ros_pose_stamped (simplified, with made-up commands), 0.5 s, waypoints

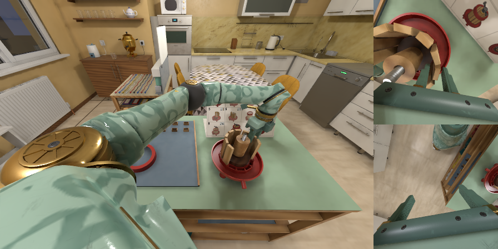R 390 -271 378, 0 0 -100, 0 100 0, 110. L 614 172 154, 1 1 -100, 98 -21 1, 30. Base. Head 50 40. Camera 133 65 564, 49 59 -64, 76 -64 0
right_pose: {position: {x: 0.3900, y: -0.2710, z: 0.3782}, orientation: {x: 0.001, y: -1.000, z: 0.000, w: 0.001}}
right_gripper: {position: 0.1100}
left_pose: {position: {x: 0.6141, y: 0.1723, z: 0.1542}, orientation: {x: 0.777, y: 0.630, z: 0.005, w: 0.000}}
left_gripper: {position: 0.0299}
base: {forward: 0.0000, left: 0.0000, turn_left: 0.000}
head: {pan: 0.871, tilt: 0.698}

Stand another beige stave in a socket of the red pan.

right_pose: {position: {x: 0.3899, y: -0.2712, z: 0.3782}, orientation: {x: 0.001, y: -1.000, z: 0.000, w: 0.001}}
left_pose: {position: {x: 0.6002, y: 0.2061, z: 0.2048}, orientation: {x: 0.756, y: 0.655, z: 0.001, w: 0.000}}
base: {forward: -0.0001, left: 0.0000, turn_left: 0.000}
